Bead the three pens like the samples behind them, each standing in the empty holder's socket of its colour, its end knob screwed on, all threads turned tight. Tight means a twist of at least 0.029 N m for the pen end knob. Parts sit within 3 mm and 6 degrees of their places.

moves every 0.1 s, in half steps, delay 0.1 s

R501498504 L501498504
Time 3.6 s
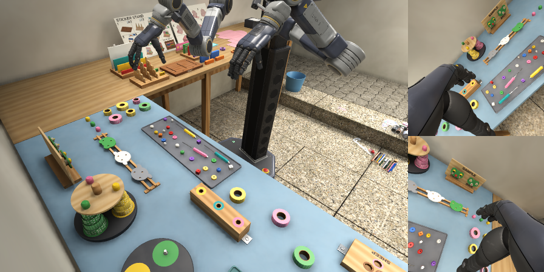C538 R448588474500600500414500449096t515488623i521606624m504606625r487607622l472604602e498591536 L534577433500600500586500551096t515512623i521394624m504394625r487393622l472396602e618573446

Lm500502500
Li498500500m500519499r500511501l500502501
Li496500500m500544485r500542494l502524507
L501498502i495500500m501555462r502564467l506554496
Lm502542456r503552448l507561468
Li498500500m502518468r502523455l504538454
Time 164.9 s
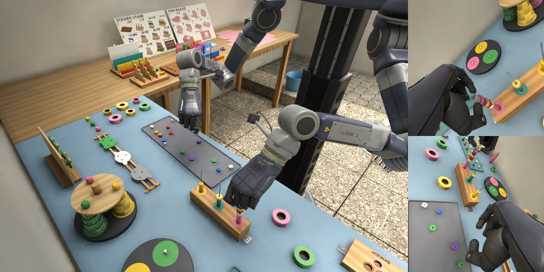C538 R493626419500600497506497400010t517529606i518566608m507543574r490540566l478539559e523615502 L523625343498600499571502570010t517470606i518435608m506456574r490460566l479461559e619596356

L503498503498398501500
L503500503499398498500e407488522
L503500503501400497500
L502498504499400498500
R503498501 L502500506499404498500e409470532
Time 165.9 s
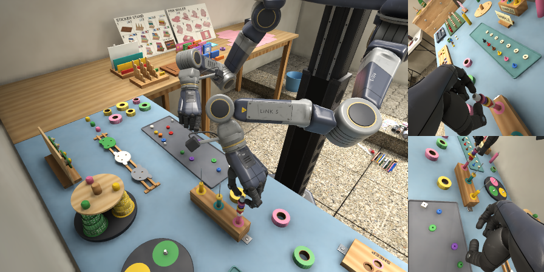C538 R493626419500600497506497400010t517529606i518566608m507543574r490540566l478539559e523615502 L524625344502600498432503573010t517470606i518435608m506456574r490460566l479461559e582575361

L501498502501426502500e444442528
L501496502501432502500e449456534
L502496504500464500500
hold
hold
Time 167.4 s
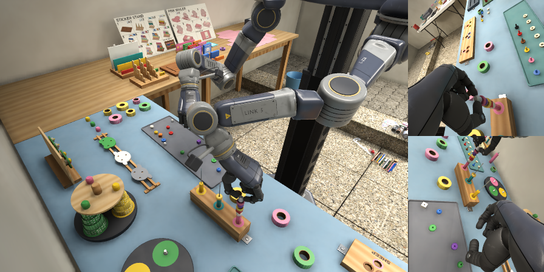C538 R492626419500600497506497400010t517529606i518566608m507543574r490540566l478539559e523615502 L523625344502600499415502553002t518467605i519442607m507456573r490460565l479461559e576567363

L508498499500590500500t500496499i500504499m500500497r500500497
L507498497500600500500i500504499m500500497r500500497l501500498
L506500500500602500500m500500497l501500498e579486445
L504500500500602500500t500496499i501505498m500500497r500500497l500500498
L503500501500604500500m500500497r500500497l500500498e587476455
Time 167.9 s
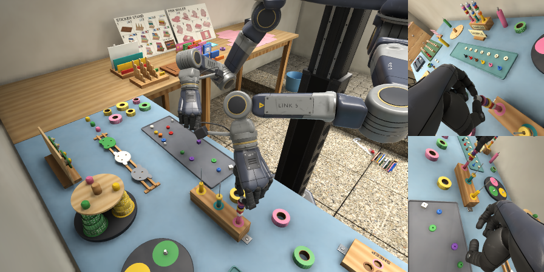C538 R493626419500600497506497400010t517529606i518566608m507543574r490540566l478539559e523615502 L524625343500600497492503600001t518466606i518443608m507456568r490460560l479461555e597564348

L501502502500604500500
L500502500502604499500m500500497r500499498l500499498e593478469
L500502500502602499500
L500500500501592502500e574480486
L501502502501582502500m500499498r499499499l500499499e546462491
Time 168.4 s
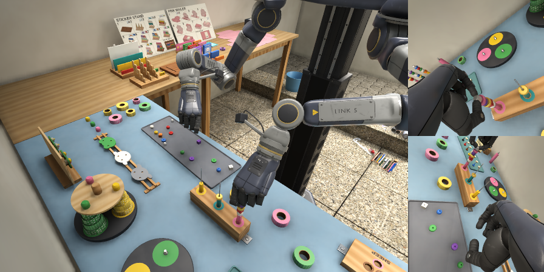C538 R493626419500600497506497400010t517529606i518566608m507543574r490540566l478539559e523615502 L524625343498600498578502563001t517466606i519443608m507456565r490459558l479460552e621558340

L500502500500576500500
L499502498502564499500
L497500499503556501500r500499499l500499499
L497500499501554502500
L497500499501556502500
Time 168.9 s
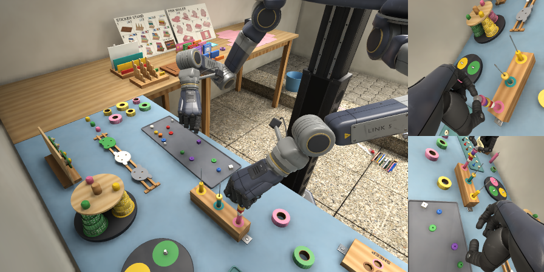C538 R493626419500600497506497400010t517529606i518566608m507543574r490540566l478539559e523615502 L523625343497600500600503506002t517466606i519443608m507455563r490458556l478458551e626554339

L498500501500560500500e495570509
L497500503500562500500e480582515
L497500503500566500500e461582521
L499500503500580500500e434560523
L500502504502594499500
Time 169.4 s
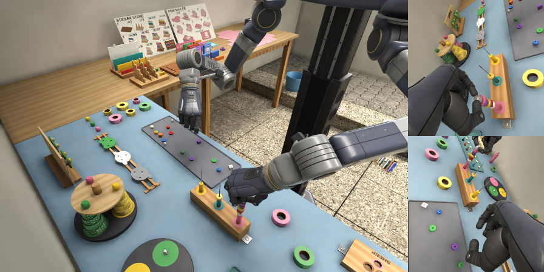C538 R493626419500600497506497400010t517529606i518566608m507543574r490540566l478539559e523615502 L523625342498600501583503445002t517466606i519443608m507455563r490458556l478458551e619572343

L500502504500596500500
L500502504500592500500
L500500504499564498500
L502500504497526499500
hold
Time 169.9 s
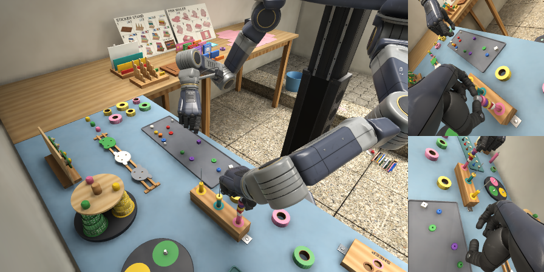C538 R492626419500600497506497400010t517529606i518566608m507543574r490540566l478539559e523615502 L522625344499600503533503405002t517466606i519443608m507455563r490458556l478458551e596568349

L504500500
L503500501500500500500
hold
Lt501498499i501503498r500499500
Lt500499500i500501500r500499500
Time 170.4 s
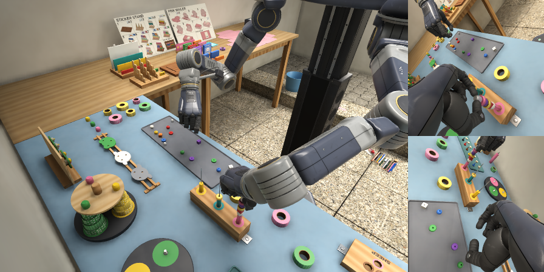C538 R493626419500600497506497400010t517529606i518566608m507543574r490540566l478539559e523615502 L523625343499600503532503405002t518466606i519443608m507455563r490457556l478458551e596568349

Lt500501500i500499500r500501500
Lt500503500i500498500r500501500
Lt500505502i500496500
Lt500505502i499494500m500500501r500500501l500500501
Lt500503500m500501505r500500503l500502504
Lt500500499m500502507r500501504l500501503
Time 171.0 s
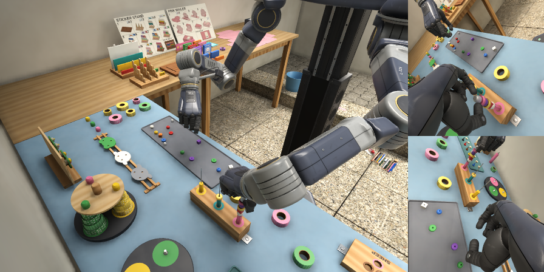C538 R493626419500600497506497400010t517529606i518566608m507543574r490540566l478539559e523615502 L523626343499600503532503405010t517471607i518436608m507456565r490458557l478459552e596568349

L503498501500488500500m500501507r500501507l501502505
L502500499500454500500m500500506l500500503e559512480
L504500498500422500500r500501504l500500503
L506498500500408500500m500500503r500500502l500500502
L504496500500404500500r500500502e599514487
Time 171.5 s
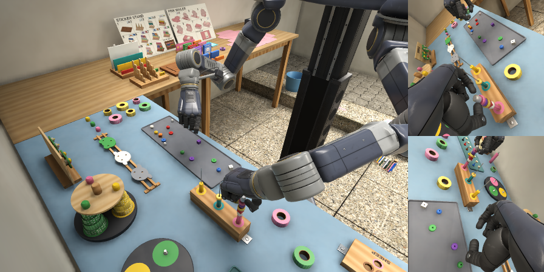C538 R493626419500600497506497400010t517529606i518566608m507543574r490540566l478539559e523615502 L523626343499600502574502433009t517471606i518435608m507457573r490460565l478460557e614573344

L503496501501410502500
L501498502501420502500l501500501
L502500504500426500500
L503498503500430500500e520488496
L503498503500430500500l500501501
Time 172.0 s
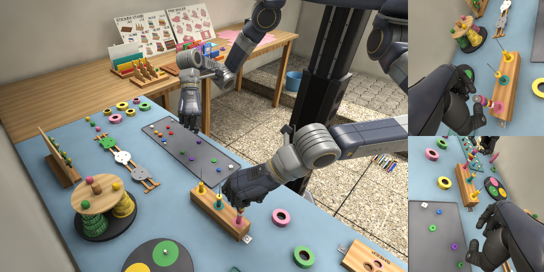C538 R493626419500600497506497400010t517529606i518566608m507543574r490540566l478539559e523615502 L523626343498600500600502503009t517470606i518435608m507457574r490460566l479460559e629571343

L503498501500428500500
L501498502500424500500
L501498502500420500500
R501500502 L502498499498412501500
L503500501498402501500e422518515
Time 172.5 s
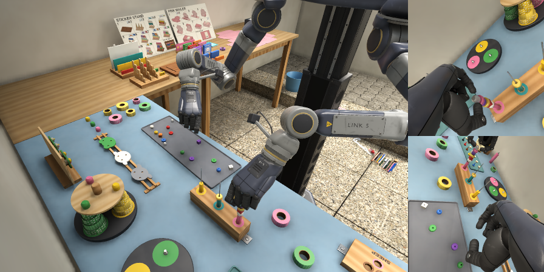C538 R493626419500600497506497400010t517529606i518566608m507543574r490540566l478539559e523615502 L524625343498600499571502570009t517470606i518435608m507457574r490460566l479461560e621575344

L503500501500396500500
L503500501499396498500e397514533
L503500503499396498500
L502498506499394498500e398502547
L502500506501394497500
